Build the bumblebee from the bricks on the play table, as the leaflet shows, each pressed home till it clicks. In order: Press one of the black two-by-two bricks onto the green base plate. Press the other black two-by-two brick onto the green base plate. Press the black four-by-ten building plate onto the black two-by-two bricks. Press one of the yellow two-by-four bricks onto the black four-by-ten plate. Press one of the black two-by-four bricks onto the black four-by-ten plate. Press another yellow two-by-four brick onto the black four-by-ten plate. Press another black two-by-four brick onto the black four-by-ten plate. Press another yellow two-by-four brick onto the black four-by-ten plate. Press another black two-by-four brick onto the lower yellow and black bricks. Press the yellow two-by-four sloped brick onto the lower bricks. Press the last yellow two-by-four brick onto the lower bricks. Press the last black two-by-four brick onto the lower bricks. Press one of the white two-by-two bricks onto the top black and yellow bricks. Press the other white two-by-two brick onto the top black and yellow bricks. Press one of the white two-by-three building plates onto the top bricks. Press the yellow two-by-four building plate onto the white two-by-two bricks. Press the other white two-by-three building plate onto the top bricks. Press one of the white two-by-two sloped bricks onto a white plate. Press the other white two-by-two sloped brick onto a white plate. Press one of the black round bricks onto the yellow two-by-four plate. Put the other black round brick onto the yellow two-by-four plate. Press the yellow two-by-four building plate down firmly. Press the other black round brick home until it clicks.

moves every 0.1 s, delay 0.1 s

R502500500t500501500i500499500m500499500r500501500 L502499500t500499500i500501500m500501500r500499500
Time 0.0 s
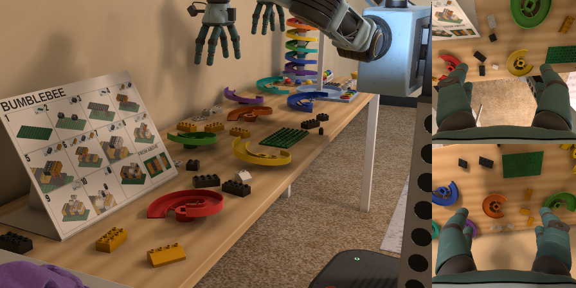C518 R542542693500600500446500416112t519434631i519566631m481566631r481434631e614493719 L501550593500600500554500584112t519566631i519434631m481434631r481566631e554515540

R506501503t500512500i500488500m500488500r500512500 L501501500t500488500i500512500m500512500r500488500
R513504508 L500504499
R523508517t500511499i500489499m500489499r500511499 L498507499500501500500t500489500i500511500m500511500r500489500
R534513525t500511499i500490499m500490499r500510499 L498510498500503500500t500489500i500511500m500511500r500489500
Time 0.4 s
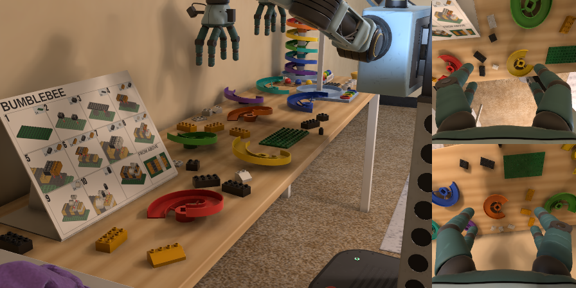C518 R544543694500600500446500416094t519445631i519556632m481556632r481444632e616493720 L501551592500600500554500584095t519555631i519444631m481444631r481556631e554515540

R543517532t500512500i500489500m500489500r500511500 L496514498499505500500t500489500i500511500m500511500r500489500
R551519536t500513500i500488500m500488500r500512500 L495517497499508500500t500489500i500511500m500511500r500489500
R555521539t500513500i500488500m500488500r500512500 L494519497499511499500t500489500i500511500m500511500r500489500
R557522540t500512500i500488500m500488500r500512500 L494519496499515499500t500489500i500511500m500511500r500489500
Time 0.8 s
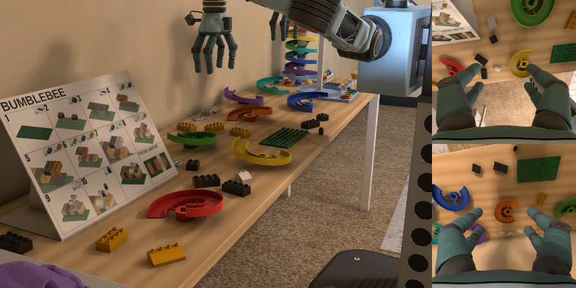C518 R559549706499600500446500416067t519460631i519543631m481543631r481457631e629492732 L499557591501600499560500580070t519542631i519456631m481456631r481544631e553517540

R557522540500501499500t500505500i500488500m500488500r500512500 L494519496498517498500t500489500i500511500m500511500r500489500
R557522540500503499500t500505500i500495500m500495500r500505500 L494520496498519498500t500488500i500512500m500512500r500488500
R556522540500507499500t500504500i500495500m500495500r500505500 L493520497498519499500t500488500i500512500m500512500r500488500
R556523540500513499500t500504499i500494499m500494499r500506499e556543526 L493520497497520499500t500487499i500512499m500512499r500487499
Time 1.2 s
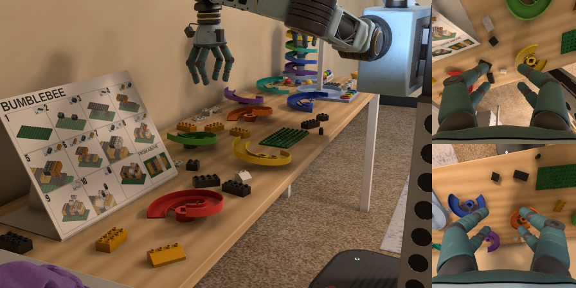C518 R577556719499600500445499417048t519468631i519532631m481532631r481468631e649498745 L497563590503600497574499568046t519530632i519467632m481467632r481533632e551520541

R557522541500518499500t500512497i500480495m500480495r500520495e557554523 L494520496497520499500t500487499i500513499m500513499r500487499
R557523541501520499500t500505500i500493499m500493499r500507499e556562517 L494520496497520499500t500494500i500513500m500513500r500487500
R557523541501521498500t500497501i500503501m500503501r500497501e554565508 L493520496498519499500t500495500i500505500m500505500r500495500
R556522540501521498500 L493520496498519499500i500505500m500505500r500495500
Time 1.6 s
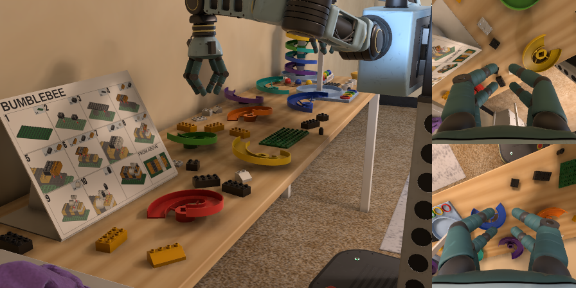C518 R596564734498600499430498428026t519478629i519520629m481520629r481480629e671516754 L494571589504600493588500547017t519515631i519482631m481482631r481518631e549521542

R553521538501520498500 L493521496497520500500t500496499i500505498m500505498r500495498
R548519534501517499500 L493521496497520500500t500492497i500514495m500514495r500486495
R542517529501513499500 L494521496497520500500t500498500i500504499m500504499r500496499
R535514525501510498500e523529484 L493520496497519500500t500495498i500508497m500508497r500492497
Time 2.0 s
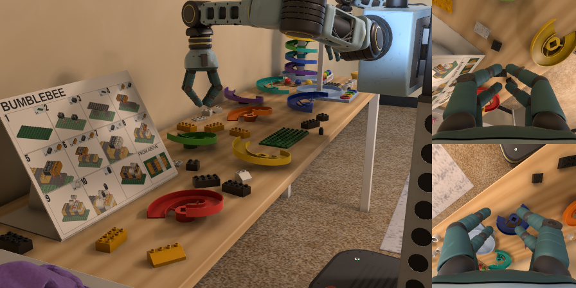C518 R614572747498600499415498447040t519471631i519528631m481528631r481472631e688540752 L491579587503599489597500524005t519510630i519489630m481489630r481510630e547521543

R527511519500506498500e519516486 L493520496497519500500t500504502i500495503m500495503r500505503
R520507514 L493520496497519501500m500495502r500505502
R513504509 L494519496498518501500m500495502
L495518496498517501500i500497501r500503501
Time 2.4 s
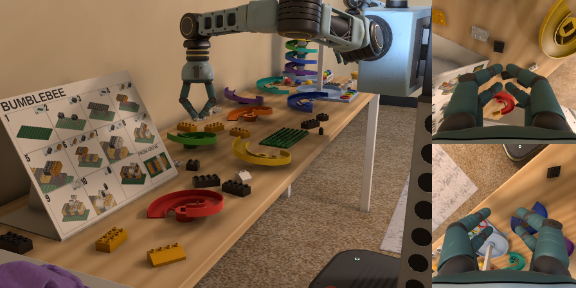C518 R625577755499600499411499454040t519471631i519528631m481528631r481472631e696549746 L488587586500599484600500497006t519511631i519490631m481489630r481510630e545522545

L495518497498515500500t500501500
L495520497498514501500
L495519497499511501500
L497518497499508501500
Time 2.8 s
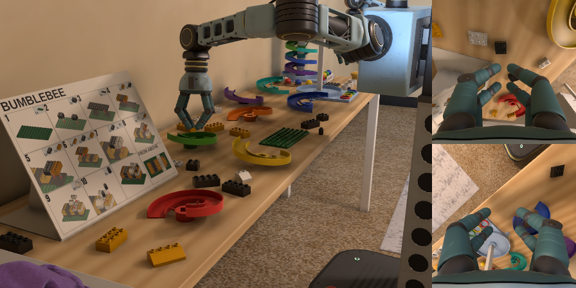C518 R626577756500600500411500454040t519471631i519528631m481528631r481472631e697549746 L486594585496598482598500479009t519512631i519488631m481488631r481512631e544523545

L498516498
L499515499
L499513499500501500500
L500511499
